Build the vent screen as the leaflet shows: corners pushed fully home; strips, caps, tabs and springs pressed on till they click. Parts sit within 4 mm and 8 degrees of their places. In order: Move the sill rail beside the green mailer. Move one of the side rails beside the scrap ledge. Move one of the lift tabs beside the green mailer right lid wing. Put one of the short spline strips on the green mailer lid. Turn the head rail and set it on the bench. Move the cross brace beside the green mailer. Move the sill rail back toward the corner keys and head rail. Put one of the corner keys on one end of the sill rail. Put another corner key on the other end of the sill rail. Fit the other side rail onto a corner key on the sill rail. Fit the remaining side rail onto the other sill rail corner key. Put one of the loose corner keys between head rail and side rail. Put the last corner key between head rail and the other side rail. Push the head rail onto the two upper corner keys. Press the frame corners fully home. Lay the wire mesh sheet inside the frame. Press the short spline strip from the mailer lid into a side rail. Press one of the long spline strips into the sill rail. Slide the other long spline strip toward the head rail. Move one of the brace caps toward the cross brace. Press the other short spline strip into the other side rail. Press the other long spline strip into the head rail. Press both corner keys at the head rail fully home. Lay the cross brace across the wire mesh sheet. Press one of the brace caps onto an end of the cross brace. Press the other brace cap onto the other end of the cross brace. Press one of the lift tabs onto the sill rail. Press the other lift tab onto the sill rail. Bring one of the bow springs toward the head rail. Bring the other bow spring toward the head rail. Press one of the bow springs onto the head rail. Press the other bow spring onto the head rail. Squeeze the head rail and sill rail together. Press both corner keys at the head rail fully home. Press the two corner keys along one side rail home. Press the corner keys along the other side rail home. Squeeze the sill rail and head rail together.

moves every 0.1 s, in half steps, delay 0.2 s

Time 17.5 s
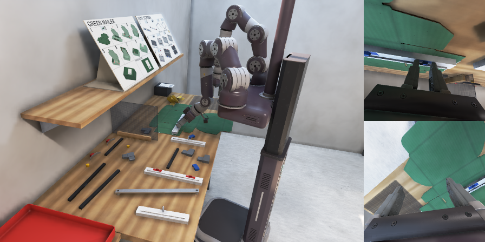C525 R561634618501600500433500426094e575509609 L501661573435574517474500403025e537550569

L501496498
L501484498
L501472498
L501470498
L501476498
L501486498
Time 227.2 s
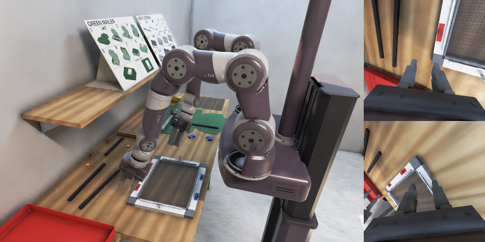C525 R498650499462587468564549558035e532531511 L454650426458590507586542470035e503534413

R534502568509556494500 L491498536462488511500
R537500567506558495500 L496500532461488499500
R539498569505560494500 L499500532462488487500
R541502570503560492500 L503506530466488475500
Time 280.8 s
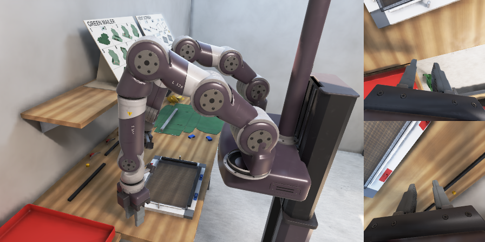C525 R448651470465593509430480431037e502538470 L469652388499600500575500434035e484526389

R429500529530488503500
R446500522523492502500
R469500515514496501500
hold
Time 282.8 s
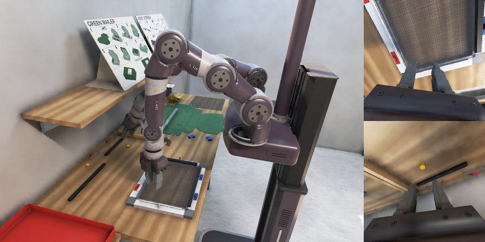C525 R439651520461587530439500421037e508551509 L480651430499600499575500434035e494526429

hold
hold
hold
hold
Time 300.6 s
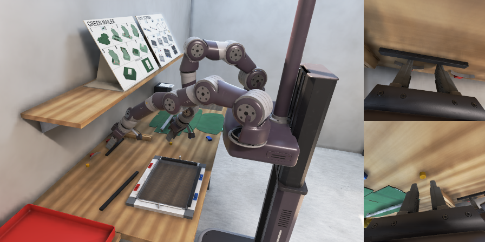C525 R492660529460587530439500421027e517540511 L418664517443581516473500404050e500583474

L556498484
L559498484500500497500
L556498484
L555498483
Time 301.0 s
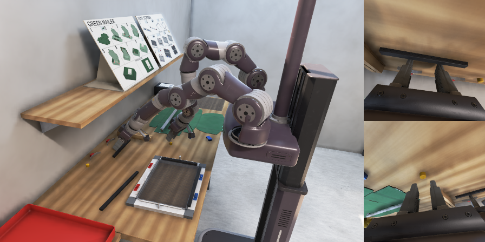C525 R492660529460587530439500421027e517540511 L428663515443581516473500404050e507578471

L555500483
L556500484e534484488
Re497500500 L556500484e530480490
L556500484
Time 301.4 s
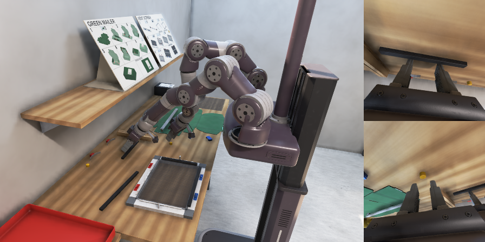C525 R492660529460587530439500421027e517540511 L439663511443581516473500404050e515574468

L555500483
L552498484
L548498486
L544500488
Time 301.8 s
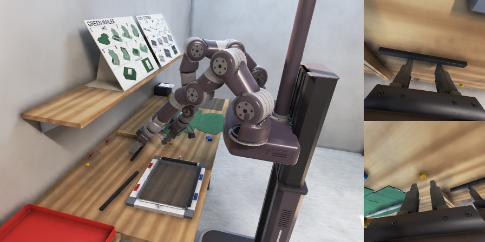C525 R492660529460587530439500421027e516540511 L450663508443581516473500404050e522571465

L534500491
L525498493
L508482499
L493466502
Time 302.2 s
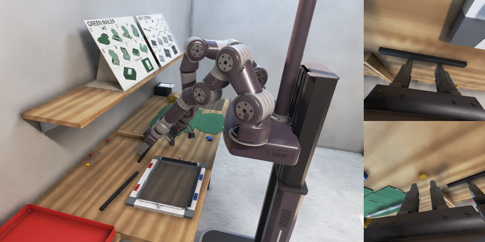C525 R492660529460587530439500421027e516540511 L457663506443581516473500404050e527569463

L492460501
L497464500
L500476500
hold
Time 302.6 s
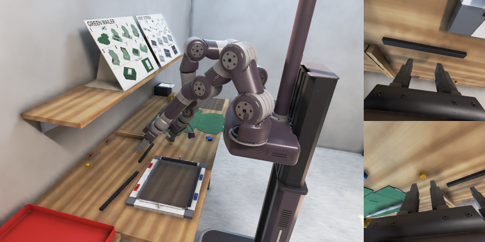C525 R492660529460587530439500421027e516540511 L456657507444581516473500404050e527563463

hold
hold
hold
L506484495494508498500
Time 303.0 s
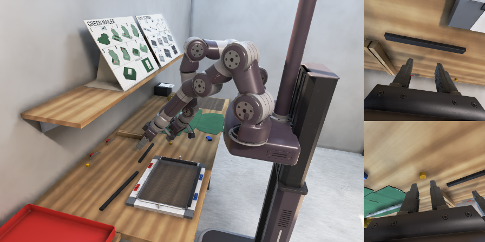C525 R492660529460587530439500421027e516540511 L456655507444581516473500404050e526562463

L512472491486516495485
L519476484477528491500
L525490479470538487500
L528498476465544487500
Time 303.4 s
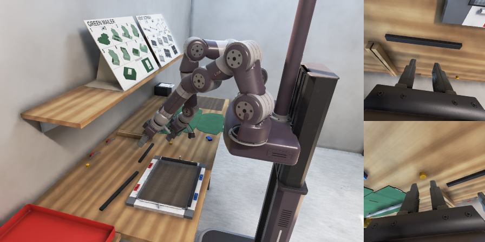C525 R492660529460587531439500421027e516540511 L458652505448584515462493408035e525555464

L528500476465546487500
L529500474469548485500
L529500474472548484500
L529500474473548483500
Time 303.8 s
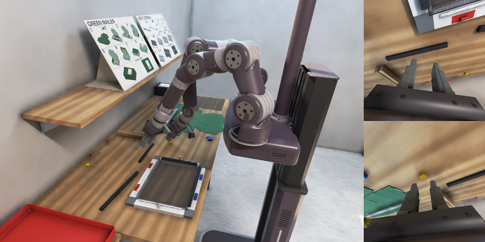C525 R492660529460587530439500421027e516540511 L463652500461591508434478429035e518545468

L529502477476550482500
L529500477479552482500
L531500475481552481500
L531500475484554481500
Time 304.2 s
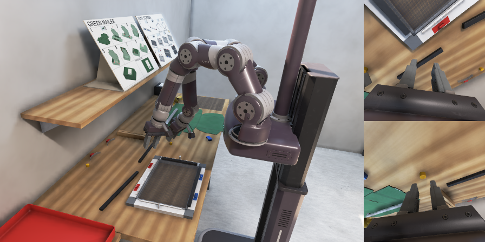C525 R492660529460587530439500421027e516540511 L469653495474597504411478461035e511537471

L529500474487556480500
L528500476490556480500
L524502481493554480500
L504512495496548482500
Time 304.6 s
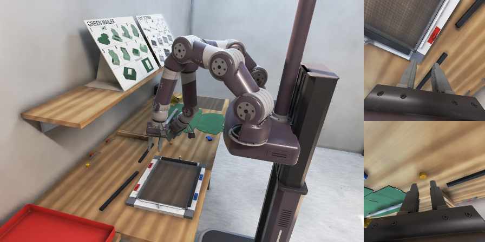C525 R492660529460587530439500421027e516540511 L475653490489599501401489500035e506534471

L478520513496540485500
L453520533499526492500
L439512542500510497500
L443506540
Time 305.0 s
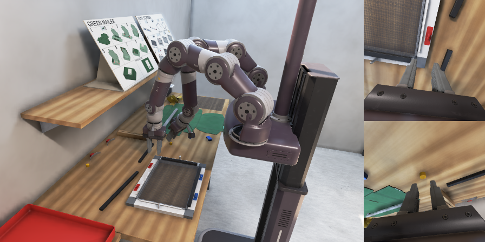C525 R492660529460587531439500421027e516540511 L471656493500600500404500528035e502540472

L457500531
L478498516
hold
hold
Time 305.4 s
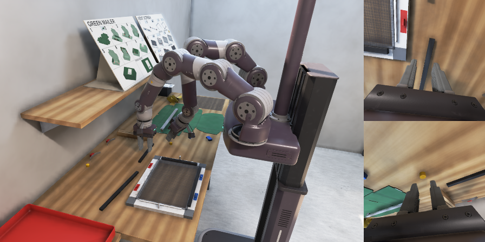C525 R492660529460587530439500421027e516540511 L462657499500600500404501528035e499547474

hold
L497516500
L493532502
L494538501
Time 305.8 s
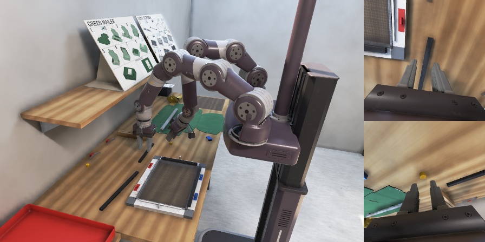C525 R492660529460587530439500421027e516540511 L462658499500600500404500528035e499548474

L496534502
L500524500
L501514498
hold
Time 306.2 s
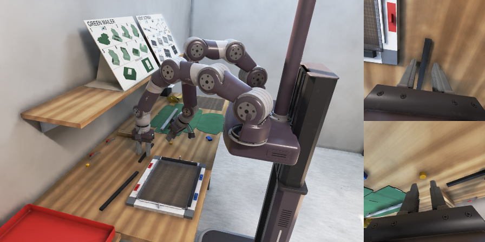C525 R492660529460587530439500421027e517540511 L460666500500600500404500528035e497555475

L503500500
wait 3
L501502498
L501508498
L501498498
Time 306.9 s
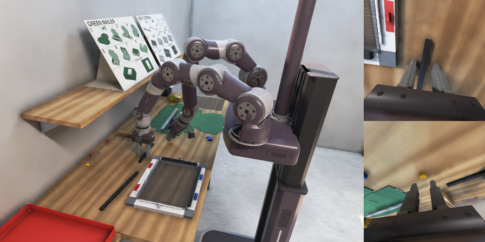C525 R492660529460587530439500421027e516540511 L460667500500600500404500528035e497556475

hold
L500498500
hold
hold
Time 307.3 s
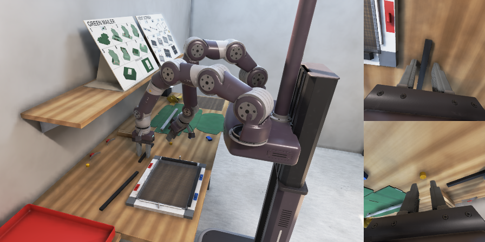C525 R492660529460587530439500421027e516540511 L460667500500600500404500528035e497556475

hold
hold
L503496500500500500465
hold
hold
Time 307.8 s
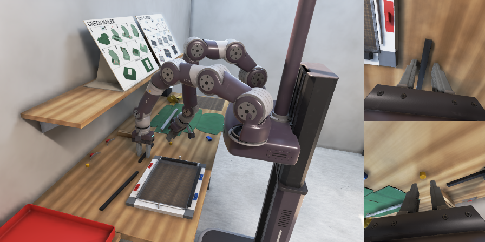C525 R492660529460587530439500421027e516540511 L460667500500600500404500528020e497556475

hold
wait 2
R501472498501496498500 L504470498
R501452498500492497500 L505448496
R501458498500492497500 L505456496
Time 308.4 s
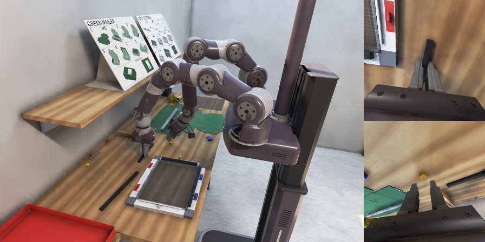C525 R492660529461587530439500421027e517539511 L460666500500600500404500528012e497554475

Re515486506 L504482498e500492500
R500496500501498498507 L505496496
R494496498500480493500 L533490479
R491490496499460484500 L568476456
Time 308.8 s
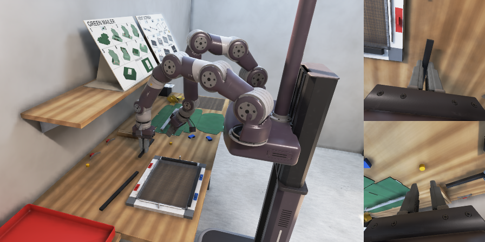C525 R492653529461587529443501418034e521533513 L461659499500600500404500528012e498549474

R492490494500448480500 L586468437500496500500
R493494492501444478500 L583464425500492500500
R492498494501442478500 L561472408500484497500
R489500494500444480500 L538484394500476497500
